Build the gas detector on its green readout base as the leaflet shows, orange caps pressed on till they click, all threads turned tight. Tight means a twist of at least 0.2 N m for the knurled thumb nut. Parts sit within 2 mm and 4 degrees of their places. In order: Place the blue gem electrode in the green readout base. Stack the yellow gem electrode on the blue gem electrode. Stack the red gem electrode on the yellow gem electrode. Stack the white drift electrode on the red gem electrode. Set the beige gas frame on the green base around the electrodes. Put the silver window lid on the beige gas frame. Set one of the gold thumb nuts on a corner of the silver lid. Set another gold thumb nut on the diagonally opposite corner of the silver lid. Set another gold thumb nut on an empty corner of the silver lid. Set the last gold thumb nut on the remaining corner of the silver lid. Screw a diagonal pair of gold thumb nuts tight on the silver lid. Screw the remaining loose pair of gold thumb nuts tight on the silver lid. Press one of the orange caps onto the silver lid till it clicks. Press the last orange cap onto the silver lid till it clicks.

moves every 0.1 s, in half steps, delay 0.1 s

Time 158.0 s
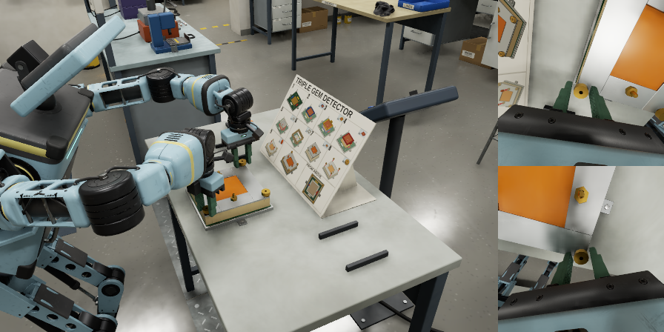C533 R463672465500600499589500454033e433607394 L488671523501600500423501436033e425618567

R500500500500392500500 L500500500500392500500
R500500500500390500500e500508496 L500498500500390500500
R500500500500390500500 L500500500500390500500
R500500500500390500500 L500500500500390500500
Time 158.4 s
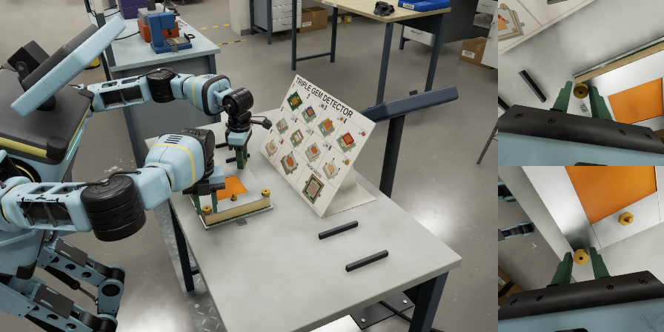C533 R463672465500600500594500535033e433610394 L488671523501600500496500400033e425618567

R500500500500392500500e502508499 L500500500500392500500
R500500500500390500500 L500500500500390500500
R500500500500392500500 L500500500500392500500
R500500500498392501500e500506500 L500500500500392500500e498490501
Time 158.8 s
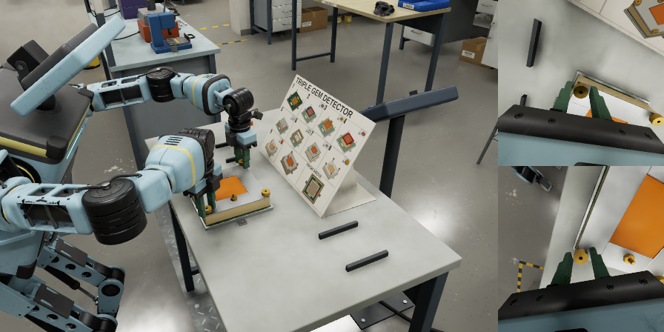C533 R463672465500600500537500593033e433612393 L488671523501600500571500430033e425617567

R500500500500390500500 L500498500500390500500
R500500500500392500500 L500500500500392500500
R500500500500392500500e501502502 L500500500500392500500
R500500500500390500500 L500500500500390500500
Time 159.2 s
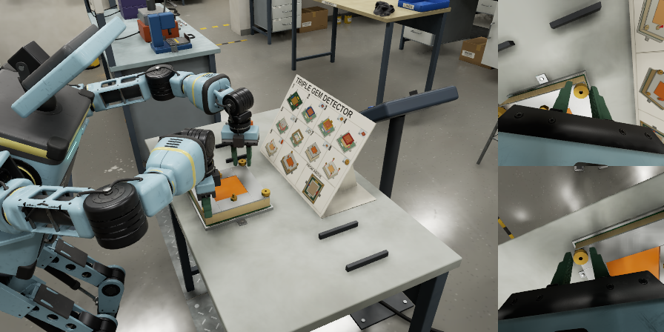C533 R463672465500600500456500590033e433613393 L488671523501600500600499505033e424616567

R500500500500398500500 L500500500500398500500
R499502498500436500500 L500502500500436500500
hold
hold
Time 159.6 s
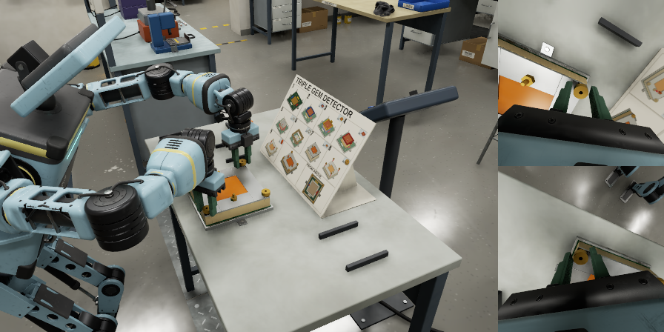C533 R463672465500600500413500550033e433615393 L488671523501600500580499561033e424615567

R501500502499500498467 L500500500500500500467
hold
R500500500
hold
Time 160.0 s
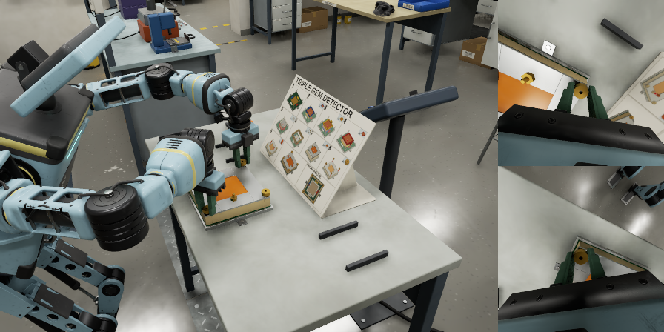C533 R463672465501600500413501549024e433615393 L488671523501600500579499561025e424615567

R500500500500508500500 L500500500500508500500
R500500500500546500500 L500500500500546500500
R500500500500588500500e500488504 L500500500500588500500
R500500500501606502500 L500500500500606500500
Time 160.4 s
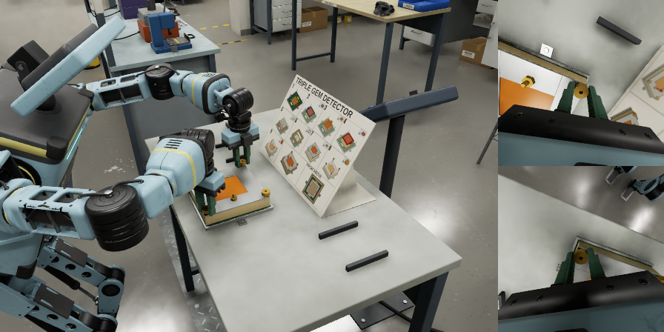C533 R463672465501600499428501569024e433613393 L488671523501600500592499539025e424616567

R500500500501608502500 L500500500500608500500
R500500500500610500500 L500500500500610500500
R500500500500610500500e498488501 L500500500500610500500
R500500500500608500500 L500498500500608500500
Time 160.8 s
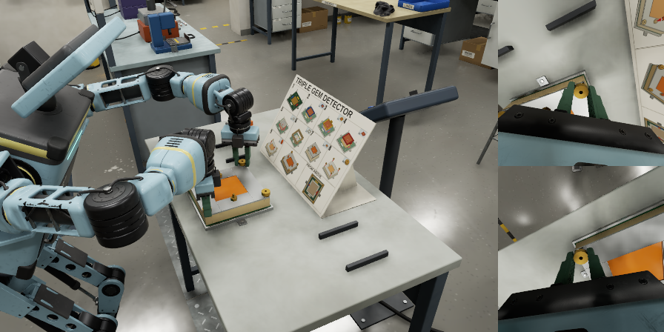C533 R463672465500600499503501600024e433612394 L488671523501600500591499458025e425617567

R500500500500608500500 L500498500500608500500
R500500500502610499500 L500498500500610500500
R500500500502610499500e498490501 L500498500500610500500
R500500500500610500500 L500498500500610500500
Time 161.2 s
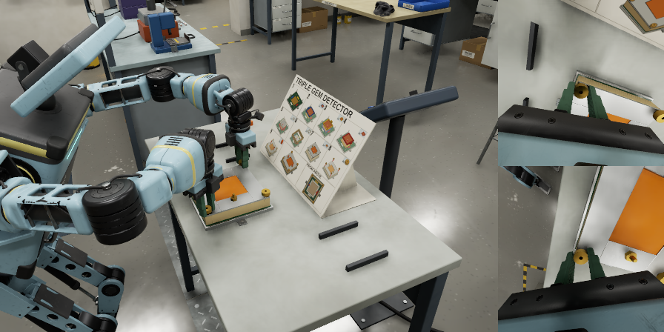C533 R463672465500600500576500565024e433610394 L488671523501600500530500405025e425618567

R500498500500608500500 L500498500500608500500
R500498500500610500500e499484505 L500498500500610500500
R500498500500610500500 L500498500502610499500
R501498502500608500500 L500498500502608499500
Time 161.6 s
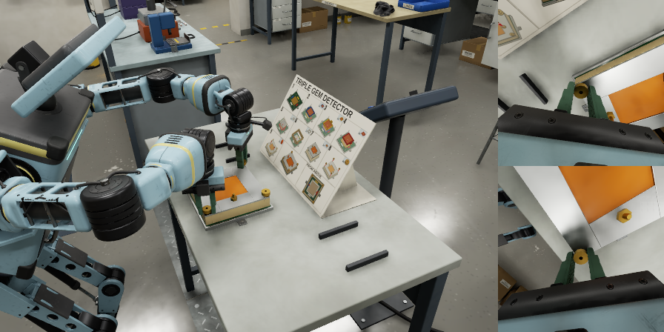C533 R463672465500600500599500488024e432608394 L488671523501600500450500413025e425619567

R501498502500610500500 L500498500500610500500
R500498500500608500500e498484504 L500498500500608500500
R500498500500608500500 L500498500500608500500
R500498500500610500500 L500498500500610500500
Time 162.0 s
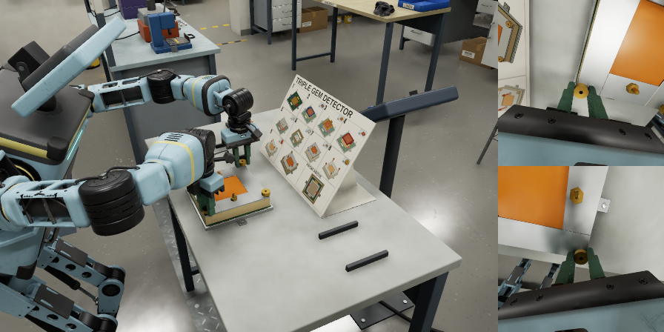C533 R463673465500600500558500418023e432605395 L488671523501600500402501479025e425619568

R500498500500610500500 L500498500500610500500
R500498500500610500500e498486504 L500498500500610500500
R498498501500610500500 L500498500500610500500
R498498501500608500500 L500498500500608500500
